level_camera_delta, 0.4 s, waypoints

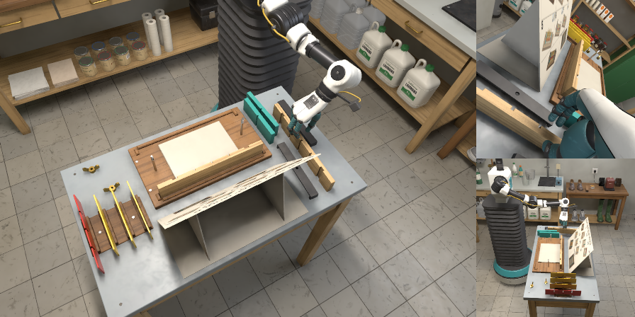R 245 884 711, 0 100 0, -90 0 -44, 29, tips 15 25 124, 24 69 125, 6 68 125, -10 40 66, -21 39 60. Base. Camera 970, 3 83 56, 100 -4 0

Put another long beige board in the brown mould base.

R500543500500501500499t500500500i500500500m500500500r500500499l500500500 B500500500
